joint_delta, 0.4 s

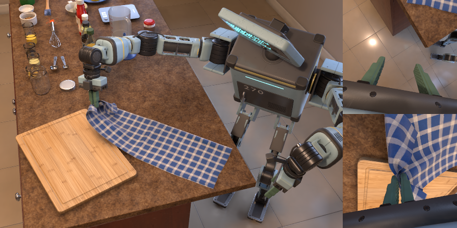R joints 136 64 -90 52 102 -90 -11, 586 -587 98, 28 19 -94, -5 98 19, 6. L joints 135 25 -89 48 -67 94 -63, 664 198 128, 0 -34 -94, -100 0 0, 61. Torso joints 354. Camera 1617 271 1273, -66 -32 -68, -46 88 3

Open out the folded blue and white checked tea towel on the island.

R408516556395626543372499 L493493508522505481527497
